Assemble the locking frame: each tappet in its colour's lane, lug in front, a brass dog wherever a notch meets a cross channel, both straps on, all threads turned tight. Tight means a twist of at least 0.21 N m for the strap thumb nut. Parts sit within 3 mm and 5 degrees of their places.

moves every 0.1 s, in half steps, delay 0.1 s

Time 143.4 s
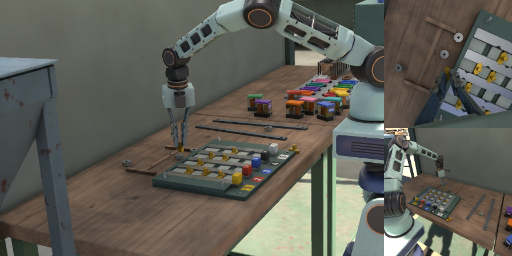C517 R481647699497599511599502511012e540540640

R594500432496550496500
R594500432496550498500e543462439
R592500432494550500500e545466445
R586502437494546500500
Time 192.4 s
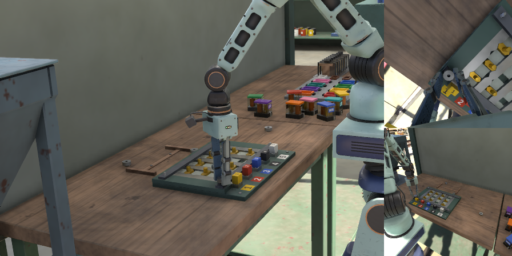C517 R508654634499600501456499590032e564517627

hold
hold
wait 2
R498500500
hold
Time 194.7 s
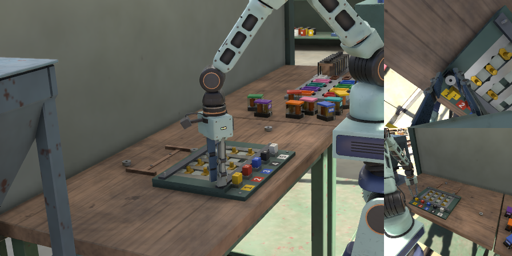C517 R505654632499600501456499590033e563518626

R541500518
R523500517
R503500516
R478500507e488510495
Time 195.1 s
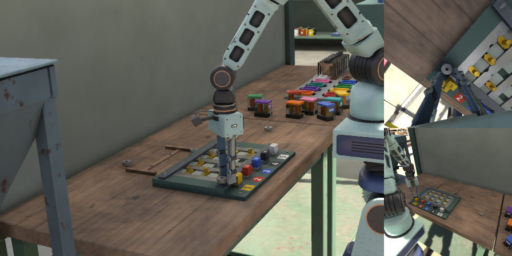C517 R511654637499600500456499590032e565515629

R464502494
R453500483
R459500482
R477500483
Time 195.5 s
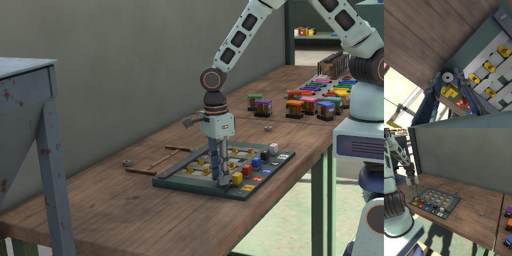C517 R505654634501600500455500590033e562518627

R497500484
R522500493
R536500506
R545500517
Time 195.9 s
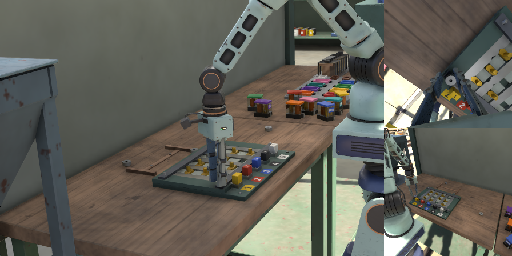C517 R505655632499600501456499590033e563518625

R543500520
R523500519
R501500516
R478500505
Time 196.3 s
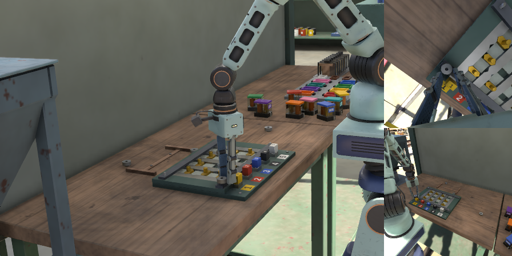C517 R512654636499600500456499590032e566515628

R464500494
R455500485
R457500480
R477500481
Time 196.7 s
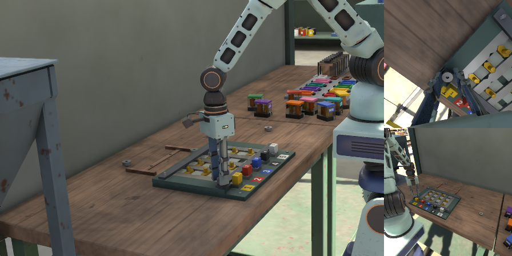C517 R505655634501600500455500590033e562518628

R497498484
R522500493
R532500506
R527500512
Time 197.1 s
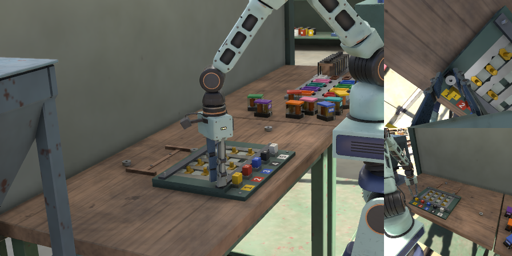C517 R505654632499600501456499590033e563518626

R511500511
hold
hold
hold
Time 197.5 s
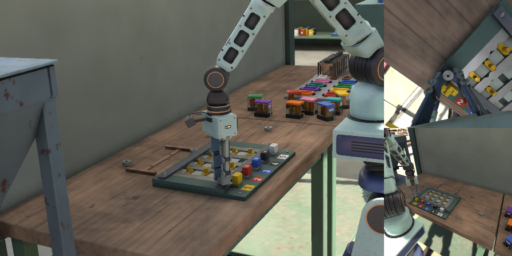C517 R508654634500600500456499590032e564517627

R500500500500500500468
hold
hold
R500500500
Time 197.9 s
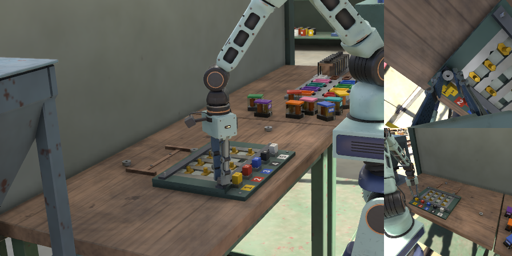C517 R508654634500600500456499590029e564517628

hold
hold
R500500500500512500500
R500500500500524500500e501504484
R500500500500536500500
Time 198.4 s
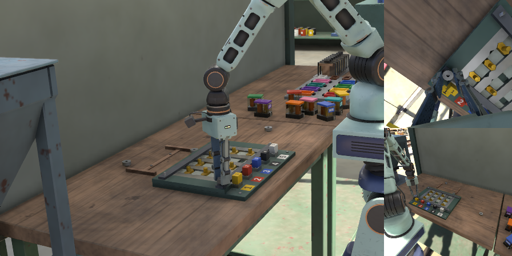C517 R508654634500600500459499591028e564517627

R500500500500546500500
R500500500500550500500
R500500500500550498500
R500500500500550498500
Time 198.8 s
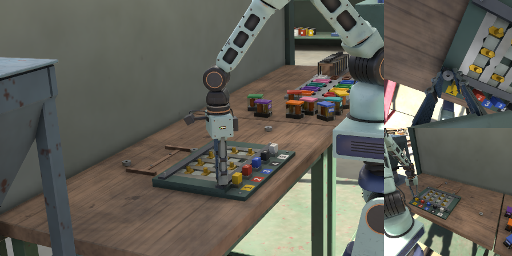C517 R508654634499600501490499600028e564518623

R500500500500550500500
R500500500500550500500
R500500500500550500500
R500500498500548500500e505508476
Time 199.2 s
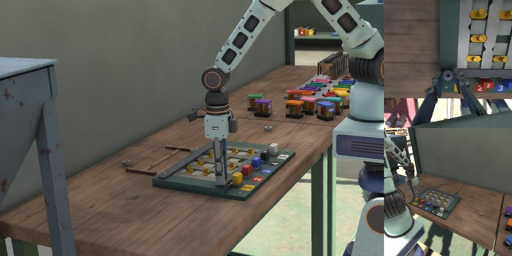C517 R507654634500600500529500596028e564519620

R500500498500548500500
R500500498500550500500
R500500498500550500500
R500500498500548500500
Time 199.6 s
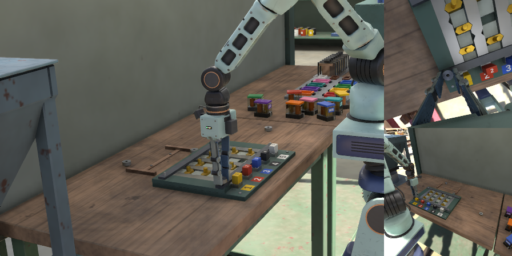C517 R508654634500600500562500578028e565521615

R500500498500550500500
R500500500500498500500
hold
hold
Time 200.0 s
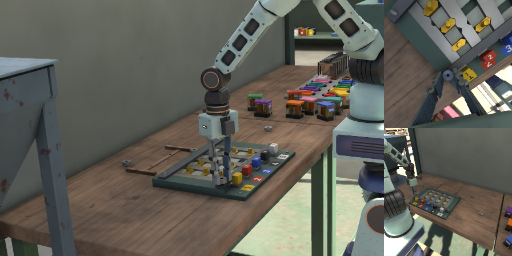C517 R508654634500600500578500562027e565521613

hold
hold
R500500500500508500500
R500500500500516500500
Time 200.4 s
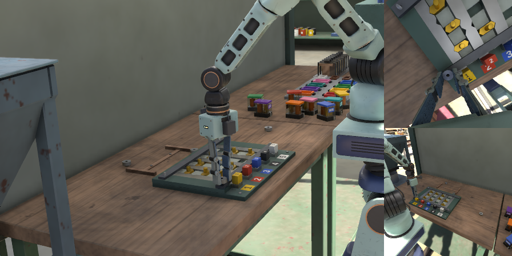C517 R508654634500600500576500565027e565521614

R500500500500514500500
hold
hold
R500500500500504500510
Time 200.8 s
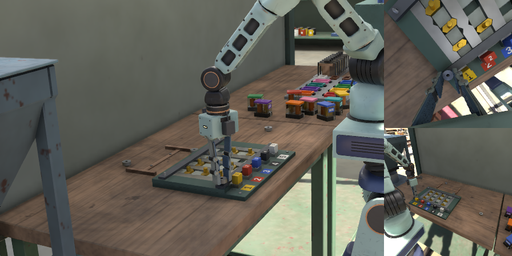C517 R508654634500600500579500561027e565521613

R500500500500502500506
R500500500500502500500
hold
hold
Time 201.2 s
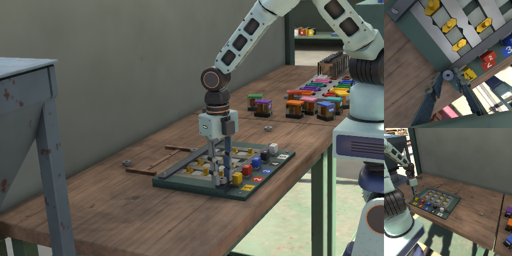C517 R508654634500600500580500560033e565521613

hold
R498482502
R492466506
R472462528502496500500
R447468551502492502511
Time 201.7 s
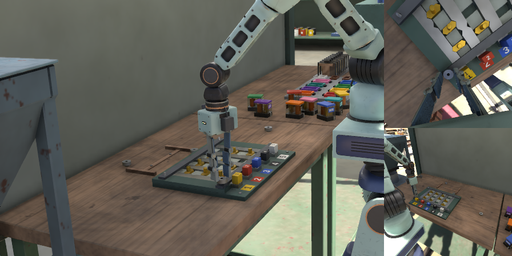C517 R507651635500600500580500560033e567520614

R428482568504484504500e461520522
R420494579506478506500e451532525
R416500579506474508500
R415502581506474508500
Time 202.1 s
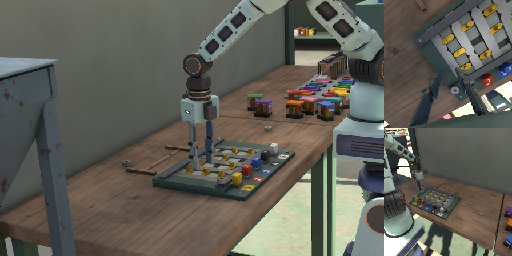C517 R493646649498600503573499568044e559524619

R417500581507474510500
R417500581507474510500
R415500581507474510500
R416500579507474510500
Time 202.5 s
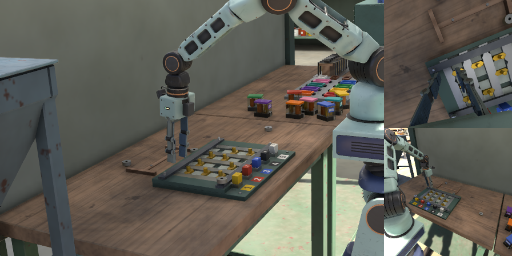C517 R474646667492599507558499582044e548531630

R415500581505474512500e461544556
R415500581505474512500
R417500581505476512500
R416500579503476512500
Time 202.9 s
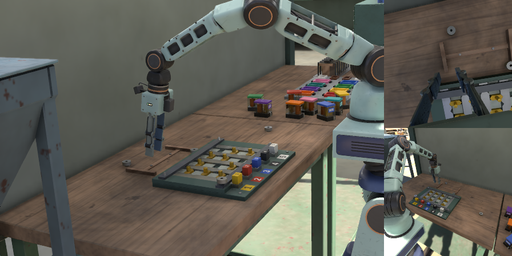C517 R453646687483598509538498592044e537545647

R418504577503476512500
R424510571503478512500
R441526554501482510500
R460540536500490506500
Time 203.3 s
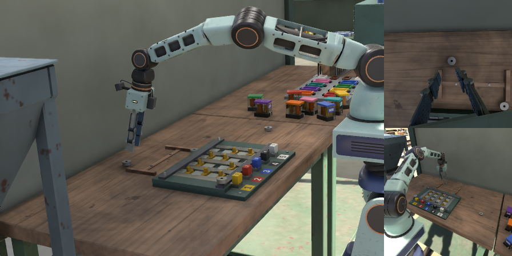C517 R438647702476597507523499597044e533559661

R479540517500496504500
R490530507500498504500
R496514500
hold
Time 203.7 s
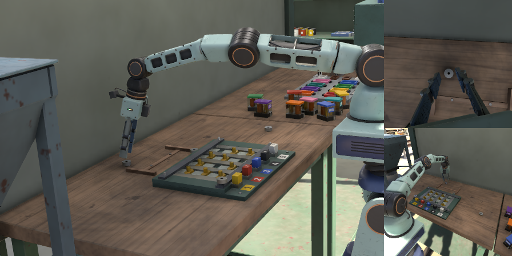C517 R433655707473596506518499598044e531572669

hold
R500500500
hold
R500504500500494500500
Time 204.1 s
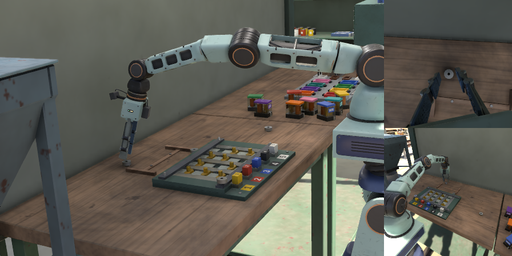C517 R433656707473596506518499598044e531572669

R500510500500490500500
R500520500
R500528500500498500493
R500528500
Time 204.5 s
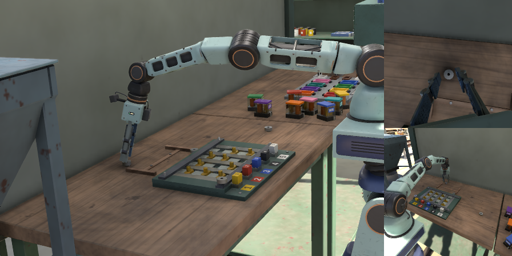C517 R433659707473596504514499599044e531573669

R500520502
R500510500
hold
hold
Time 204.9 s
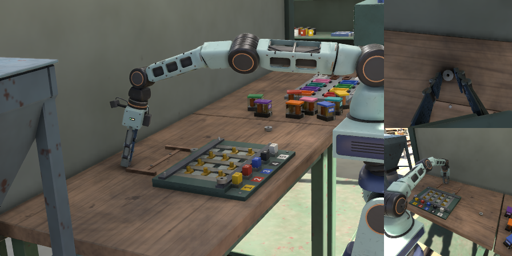C517 R433663707472596504513499599037e531576670

R500500500500500500463
hold
hold
hold
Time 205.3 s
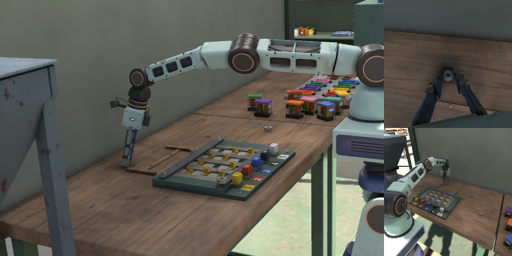C517 R433663707472596504513499599029e531576670

hold
hold
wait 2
R500484500
R502466498500498500500
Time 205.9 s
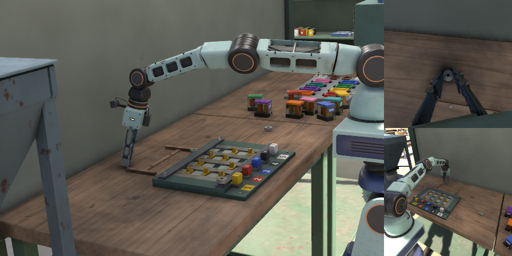C517 R433662707472596504514499599029e531575670

R507444486500486500500
R518436473500470500500
R531448456500448498500
R541470442500428498500e519432487
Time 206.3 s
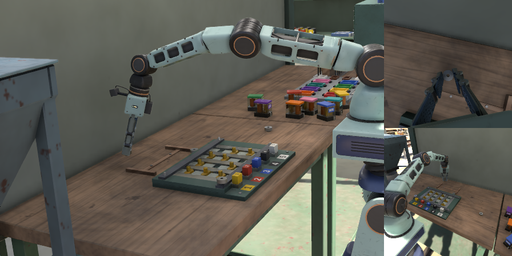C517 R435651703472596500497499600029e532564668

R544490433500420500500
R546498429500418500500
R548500431500418498500
R548498433500418498500
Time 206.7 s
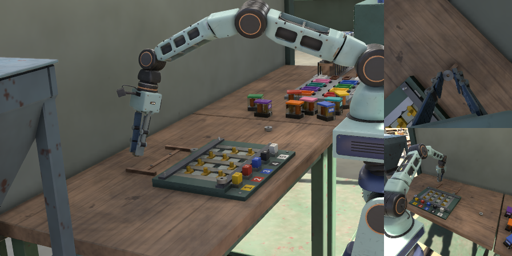C517 R445648688477596485440499580029e536551666

R548498433500418498500
R550500431500418498500
R548500433500420500500
R546502433500422500500
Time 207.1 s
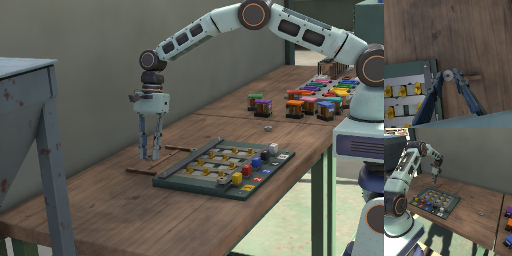C517 R456648673491596475405499530029e539546666

R543504439500434498500e499494480
R535506450500450498500e499494478
R526510466500470500500e501494486
R515512479498488500500
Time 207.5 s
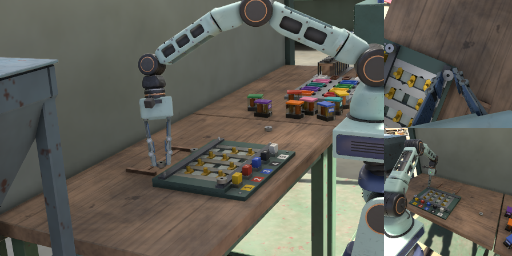C517 R465650660504596474401500485029e539543662

R508508492
R500502498
R500500500500500500500
R500500500
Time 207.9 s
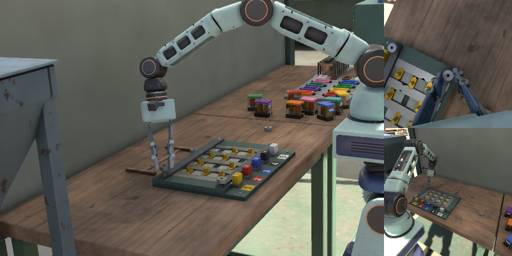C517 R466651659504596473402500483029e539543662

hold
R500506500
R500512500
R500514500
R500510500
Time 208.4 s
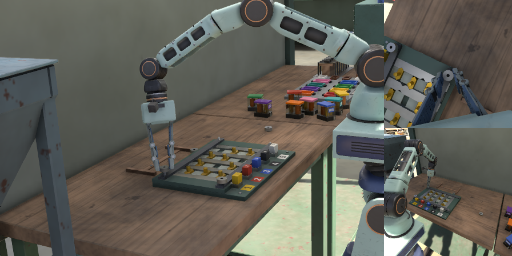C517 R466652658504596473402500483029e539544662

hold
hold
R500506500500548500500
R502506500500596500500
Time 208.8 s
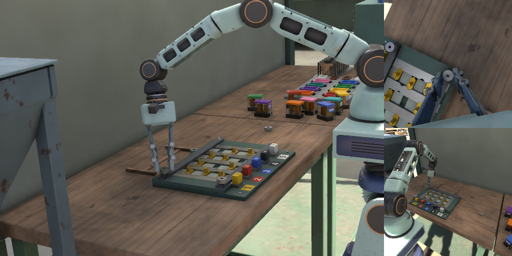C517 R466653658504596473402500483029e539544662

R502506498502614498500e530444460
R502506498500616496500
R500506498500616496500
R500508496500614496500e513478417
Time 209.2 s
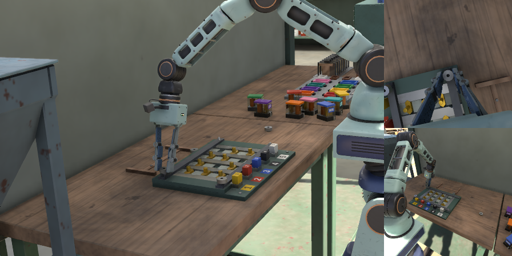C517 R467653659483596478419499558029e546532655

R500508496500614496500e508492401
R500508496498616496500e506508391
R500510496498616498500e503530382
R500508496498608498500e501544386
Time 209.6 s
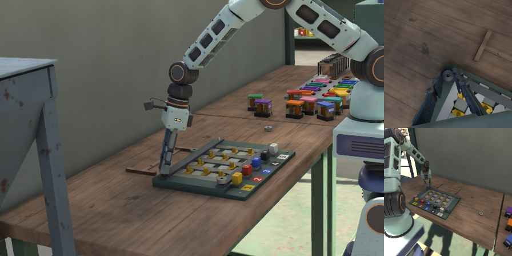C517 R467653658473596499493499600029e549529635

R500502498500566498500e500532430
R500498498500524500500
hold
R500496498
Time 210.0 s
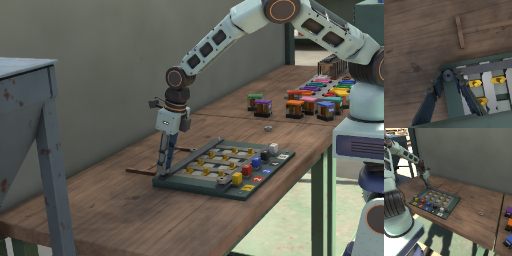C517 R467653658476596512543499590029e549535619

hold
hold
R500496498498500500510
R500496498498500500503
R498498496498498496500
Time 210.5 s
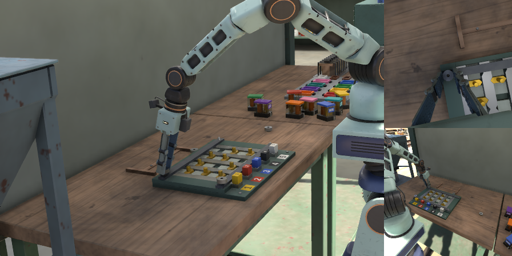C517 R467653658476596512543500590030e549535619

R495504490495498488500
R503506486493500484500
R521508483493500484500
R529510486491500484500
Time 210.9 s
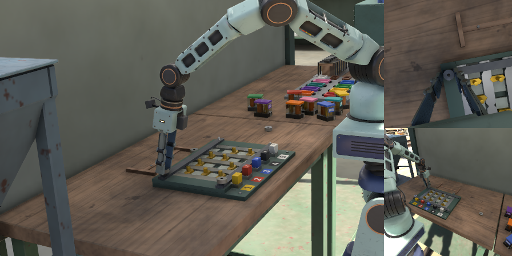C517 R467652657483598509543499590033e547537620

R520508501491500484500
R499508518491498484500
R479506525491498484500
R467504526493500488500
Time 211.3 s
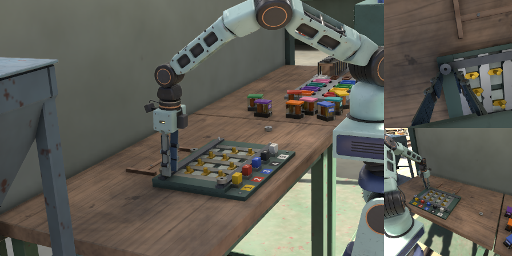C517 R470654657494600503542499591032e544540624

R461504524500502494500
R467502516
R480500501
R497500486
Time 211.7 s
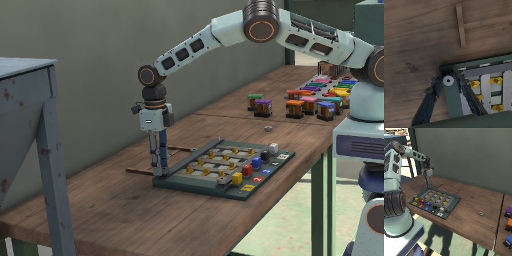C517 R463654660500600501542499591032e537549631

R519500475
R533500474e518476471
R541500476e522472473
R535500486e517476485
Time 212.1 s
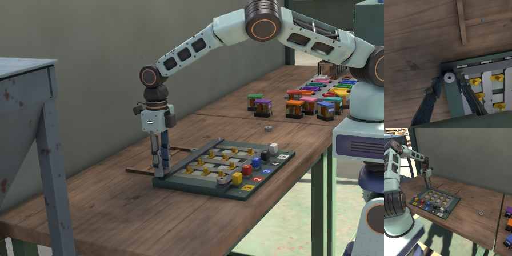C517 R466654658500600502543499590033e539546627

R522500499e508486498
R503500516e496500508
R481500525e485516519
R465500526e477528523
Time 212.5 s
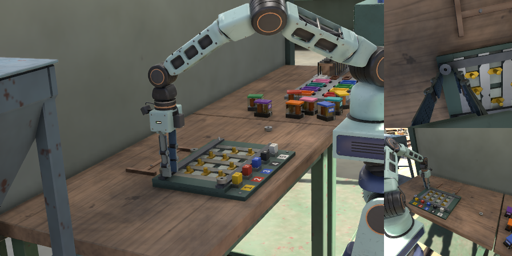C517 R470654657499600501543499590032e542543626

R457500527e475534523
R465500516
R480500501
R499500484
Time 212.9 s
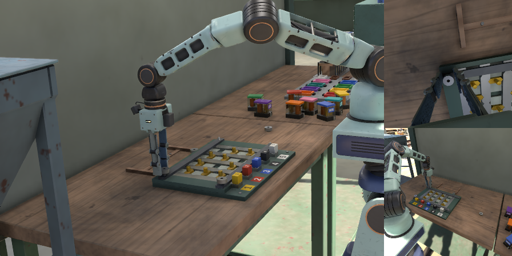C517 R463654660500600501543499591032e537549630

R519500475
R533500474
R541500476498500500500
R535500486
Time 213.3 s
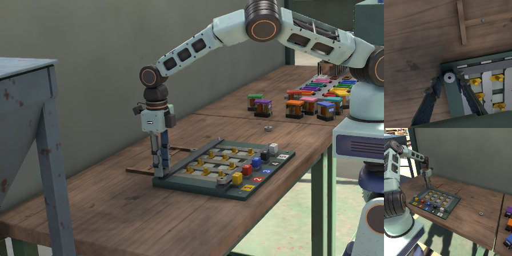C517 R465654658500600502543499590033e540546627

R522500499
R501500516
R481500525
R467500526
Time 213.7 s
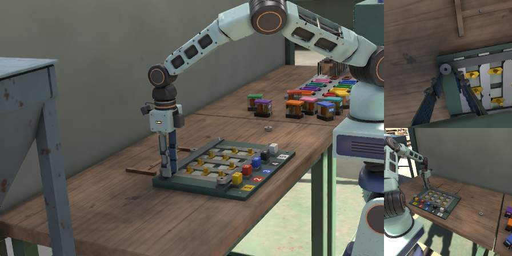C517 R470654657499600501543500590032e542542626

R459500526
R465500516
R478500501
R497500484
